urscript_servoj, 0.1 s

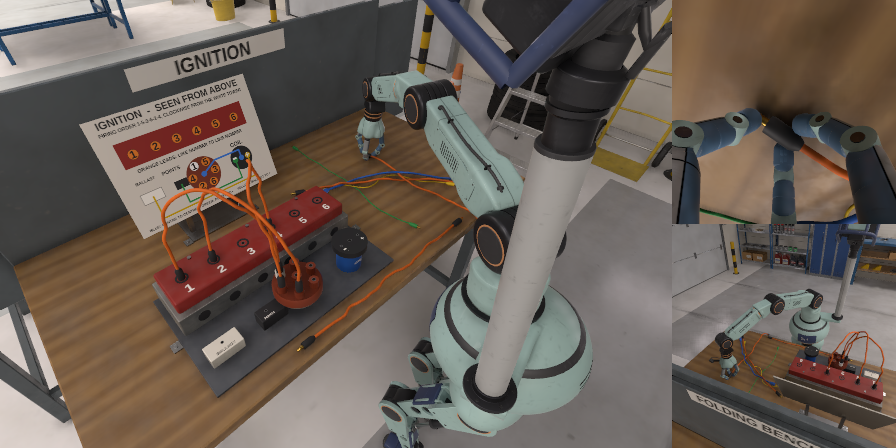R joints 36 64 43 7 64 156, 555 -407 858, 5 -1 -100, -97 25 -5, 26, tips 0 -29 146, 15 8 147, -15 8 147. Torso joints 275. Base. Camera -45 595 1621, 43 -58 -69, -80 -60 1
servoj([0.6222, 1.1108, 0.7592, 0.1135, 1.1132, 2.7273])
rq_move(208)
set_thumb([0.000, -0.029, 0.146])
set_index([0.015, 0.008, 0.147])
set_middle([-0.015, 0.008, 0.147])
set_torso([0.275])
set_base([0.000, 0.000, 0.0000])

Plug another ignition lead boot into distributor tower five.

servoj([0.6220, 1.1138, 0.7544, 0.1125, 1.1166, 2.7282])
rq_move(237)
set_index([0.009, 0.006, 0.145])
set_middle([-0.008, 0.005, 0.144])
